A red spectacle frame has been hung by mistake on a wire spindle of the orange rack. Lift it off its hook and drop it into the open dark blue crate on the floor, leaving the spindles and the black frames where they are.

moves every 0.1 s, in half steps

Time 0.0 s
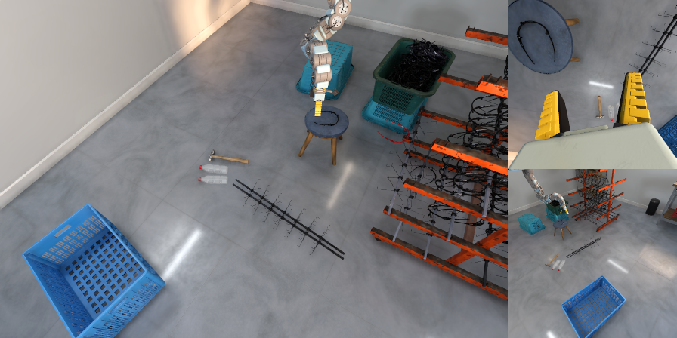C555 R571769538501600499494499400092e562710595

hold
R514502499498502498500
R537504497496504491500
R564506496492506486500
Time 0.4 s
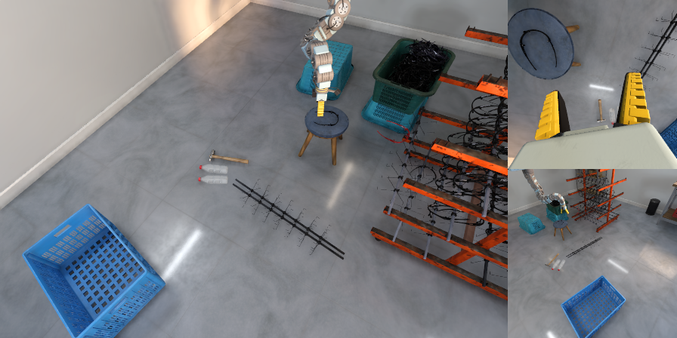C555 R575769538504600497492497400092e563711595

R584508495491510482500e513514508
R595508493492512478500e512510510
R597506492492512478500
R600506490490512476500
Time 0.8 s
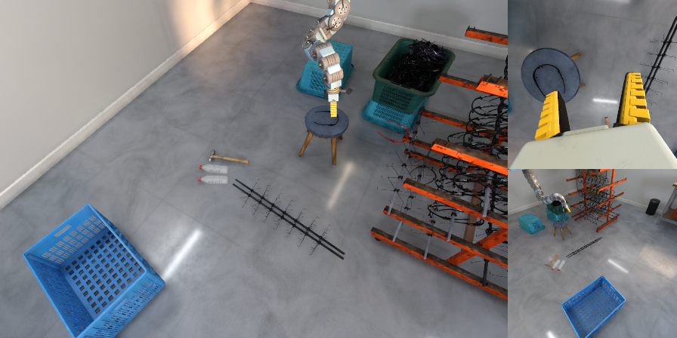C555 R598771536520597489482492402092e567715596

R599508492490512476500
R599508494490510476500
R597508494492510476500
R597508494492512476500
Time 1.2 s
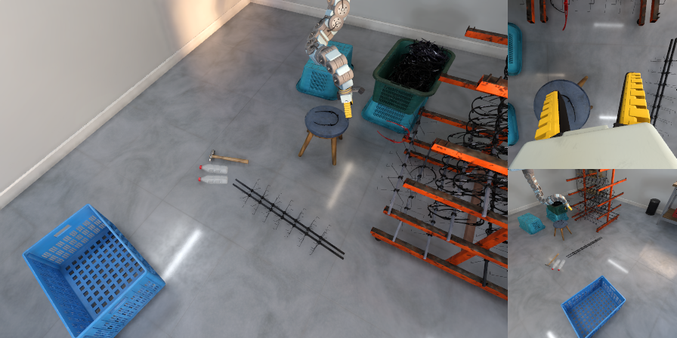C555 R620773534535592481472491404092e573722598

R597508492493512474500
R597508494493510474500
R597506492492510476500
R599506492493510474500
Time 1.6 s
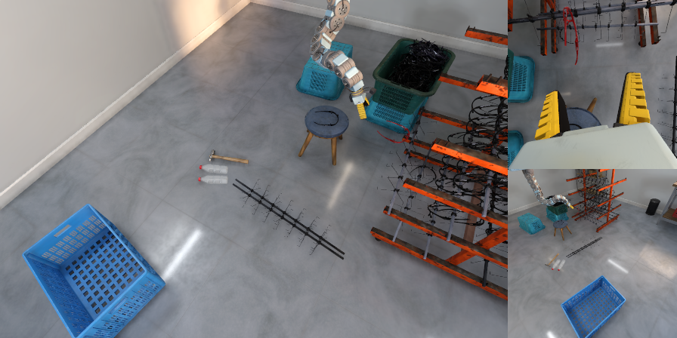C555 R642774532549583474463492407092e583730599

R597506492493510474500
R594508495495510475500
R597508494495510475500
R589508494496510479500
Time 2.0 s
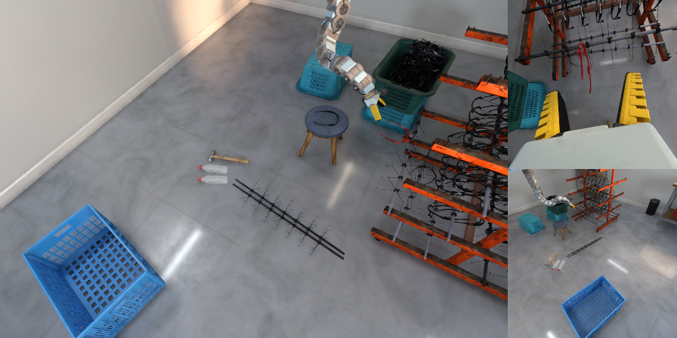C555 R663776531561572467456497410092e594738601

R574506496495508481500
R554504496495506485500
R539502497496504489500
R523504498497502493500
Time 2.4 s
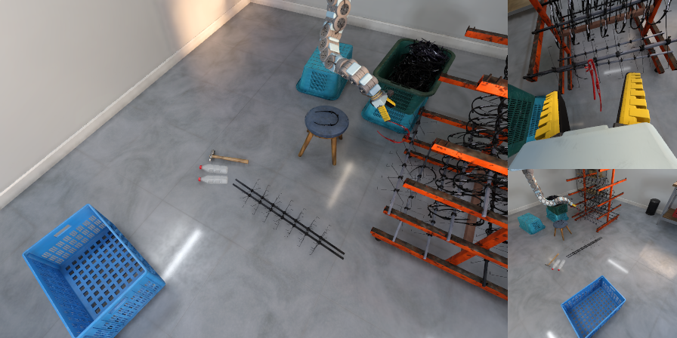C555 R674777530567565464452500412092e602743602

R508502500
hold
hold
R505502497500500500468
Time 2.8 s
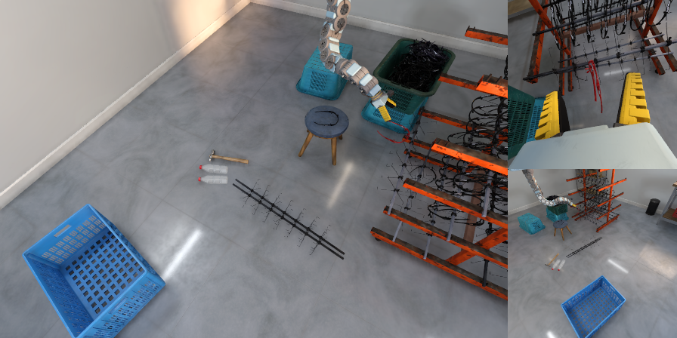C555 R675777530567564463452500412092e603743603

R520518490500502500500
R536536482500504500460
R547544478500504500466
R547546478500502502479
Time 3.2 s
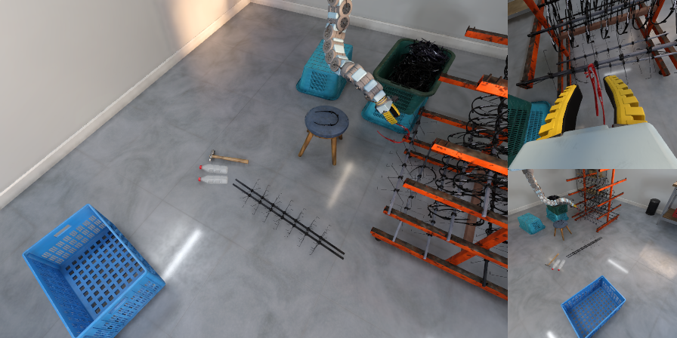C555 R683785526567564463451501413038e610745601

R543542478
R536534480
R525528486
R516522491
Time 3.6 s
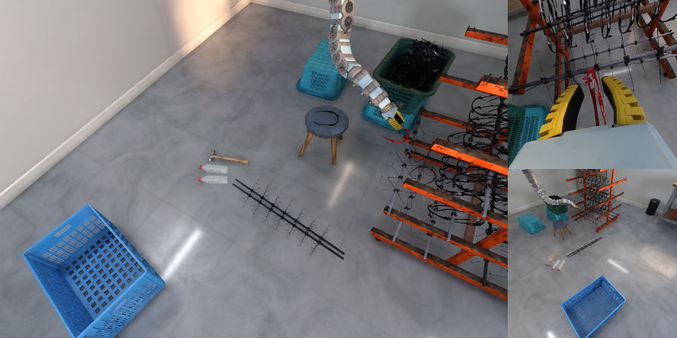C555 R690792522567564462451500413035e620746597

R513510494
R509504496500502500465
R505506497
hold
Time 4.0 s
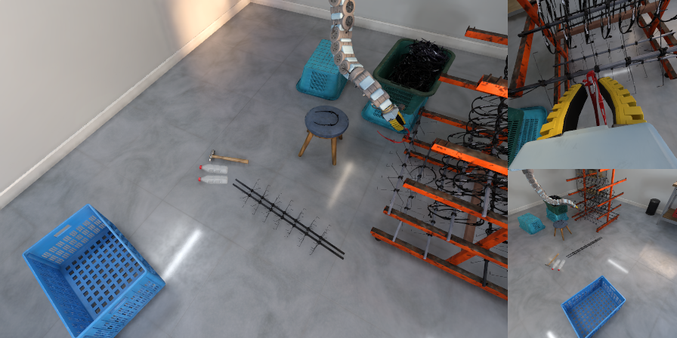C555 R692794521567564462450500413013e623746596

hold
R500502500
hold
hold
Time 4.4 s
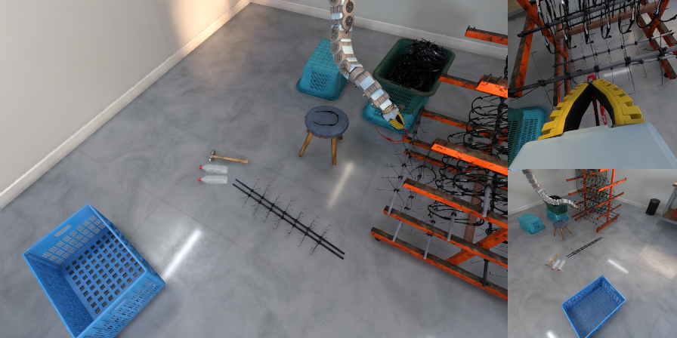C555 R692793521567564462450500413000e623746596

hold
hold
R502494502
R503486505
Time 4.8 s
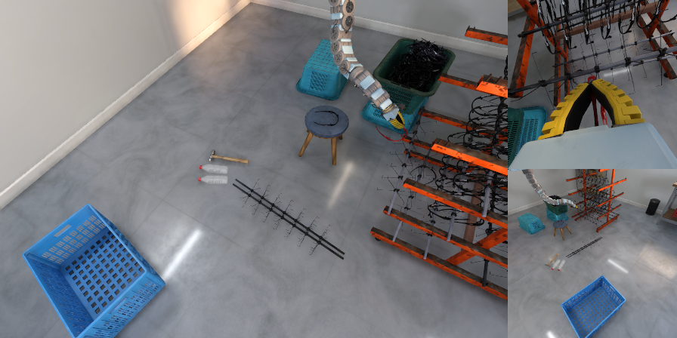C555 R692793521567564462450500413000e622746596

R506484511
R511484518
R514486525
R509492530
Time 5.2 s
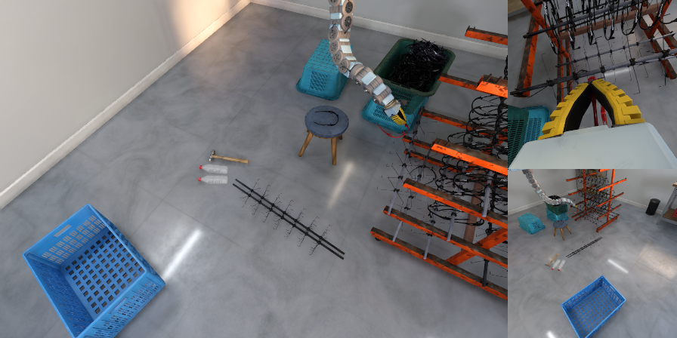C555 R695789525566564462450500413000e622746599

R490494533e473506523
R469492535e456506526
R446486537e441506532
R434480538e430506536
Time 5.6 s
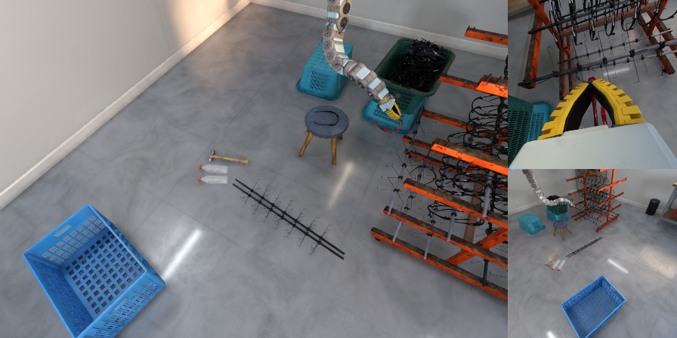C555 R688787533566564461449500414000e613747605

R424480537e427502533
R427480529e431498530
R441486520
R459488511
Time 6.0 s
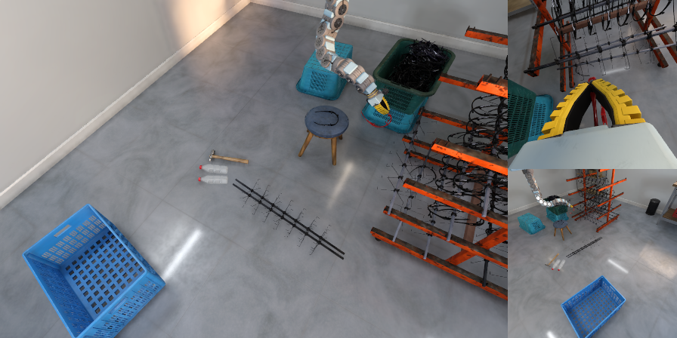C555 R672782540566564461450500414000e599747613

R479496504
R492500500
hold
hold
hold
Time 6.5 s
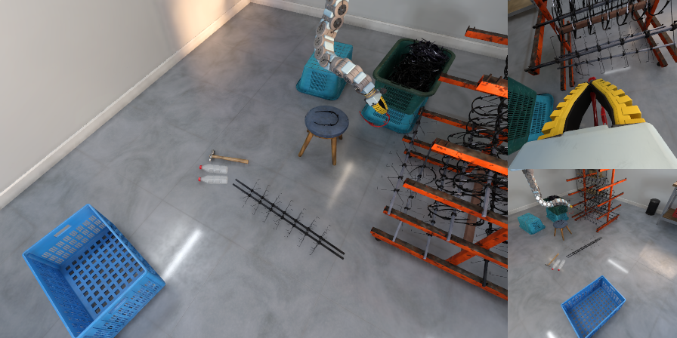C555 R670782540567564462450500413000e596747613

hold
hold
B500498498
B500495495
B500492492
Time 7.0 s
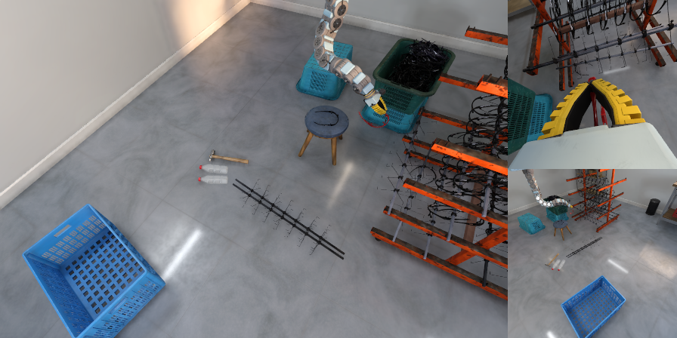C555 R669782539566564461449500414000e595747613

B500489489
B500486487
B501483485
B501481482
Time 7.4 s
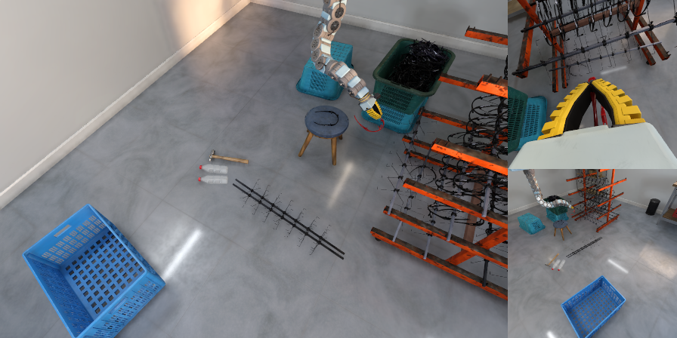C555 R658782529564564458445500416000e590747607

B500478479
B501475477
B503472475
B503469473
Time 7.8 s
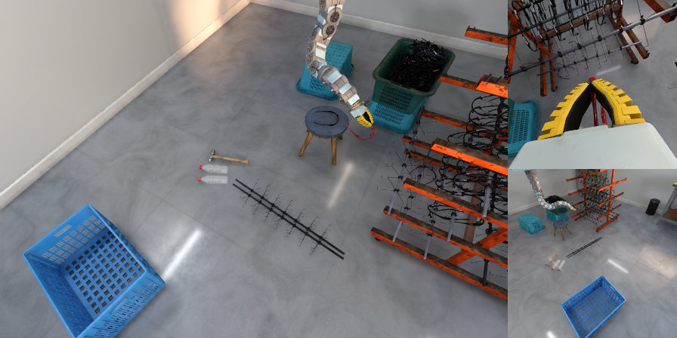C555 R641782514561564454439500420000e579747597

B504466470
B506464468
B506461466
B507457464
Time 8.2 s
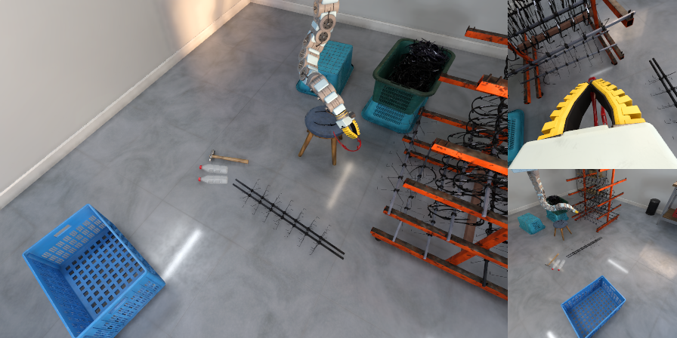C555 R617782493556564448432500427000e564747583

B510455463
B513452461
B514449459
B516447457
